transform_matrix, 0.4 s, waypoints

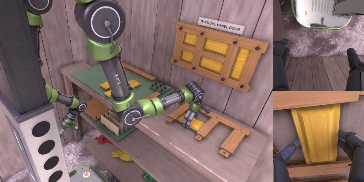R 558 -375 868, -3 0 -100, -100 1 3, 78, tips 0 -47 145, 12 48 146, -12 48 146. L 109 220 619, -17 0 -98, -98 0 17, 126, tips 0 75 145, 12 -74 147, -12 -74 147. Base. Camera -263 -681 1574, 63 56 -54, 69 -73 5
right matrix: -0.012 -0.999 -0.030 0.558 -1.000 0.012 0.003 -0.375 -0.003 0.030 -1.000 0.868; gripper: 0.078; thumb: 0.000 -0.047 0.145; index: 0.012 0.048 0.146; middle: -0.012 0.048 0.146
left matrix: -0.001 -0.985 -0.174 0.109 -1.000 0.000 0.002 0.220 -0.002 0.174 -0.985 0.619; gripper: 0.126; thumb: 0.000 0.075 0.145; index: 0.012 -0.074 0.147; middle: -0.012 -0.074 0.147
base: 0.000 0.000 0.000

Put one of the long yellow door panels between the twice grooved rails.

right matrix: -0.002 -1.000 -0.025 0.600 -1.000 0.002 0.003 -0.375 -0.003 0.025 -1.000 0.867; gripper: 0.064; thumb: 0.000 -0.023 0.142; index: 0.012 0.027 0.144; middle: -0.012 0.027 0.144
left matrix: 0.000 -0.985 -0.171 0.110 -1.000 0.001 -0.006 0.221 0.006 0.171 -0.985 0.619
